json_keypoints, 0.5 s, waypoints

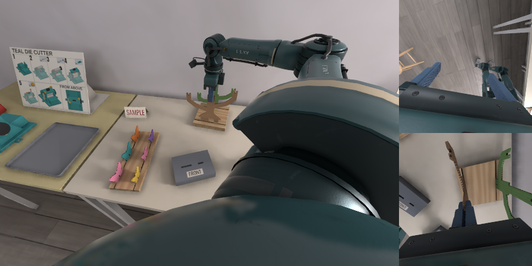R 405 -536 162, 1 0 -100, 44 -90 0, 4. L 368 475 393, 0 0 -100, 0 -100 0, 110. Base. Head -51 47. Camera 80 -62 558, 43 -53 -73, -77 -63 0
{"right": {"points": [404.1, -535.9, 281.9, 399.5, -525.0, 161.9, 409.9, -546.2, 162.0]}, "left": {"points": [368.0, 474.9, 512.9, 368.1, 410.0, 392.9, 368.0, 540.0, 392.9]}, "base": [0.0, 0.0, 0.000], "head": [-0.883, 0.820]}

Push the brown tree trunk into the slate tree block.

{"right": {"points": [375.9, -469.0, 348.8, 370.5, -460.8, 228.8, 381.9, -477.4, 228.8]}, "left": {"points": [367.9, 475.0, 512.9, 368.1, 410.0, 392.9, 367.9, 540.0, 392.9]}, "base": [-0.1, 0.1, 0.000], "head": [-0.882, 0.820]}
